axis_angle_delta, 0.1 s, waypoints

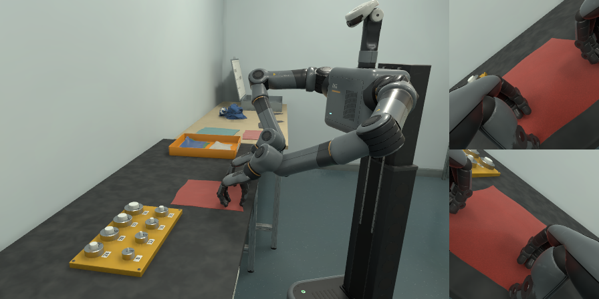R 505 -77 18, 10 5 -99, 94 -33 7, 33, tips 16 14 123, 25 62 123, 6 65 124, -14 62 121. L 572 80 19, 3 -10 -99, -88 46 -8, 34, tips 16 -12 124, 25 -61 124, 6 -65 124, -14 -62 121. Base. Camera 852 1127 523, -22 -93 -28, -97 23 2

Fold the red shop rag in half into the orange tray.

right position: 0.5 -0.3 -0.8; rotation: -0.63 -0.58 -0.52 0.6; gripper: 1.3; thumb: 0.1 0.7 0.0; index: 0.0 0.1 0.1; middle: 0.0 -0.1 0.0; ring: 0.0 0.1 0.0
left position: 0.4 0.0 -0.6; rotation: -0.35 -0.94 0.03 0.5; gripper: 1.3; thumb: 0.1 -1.8 -0.2; index: 0.0 0.3 0.0; middle: 0.0 0.3 0.0; ring: 0.0 0.2 0.0
base: 0.0 0.0 0.1
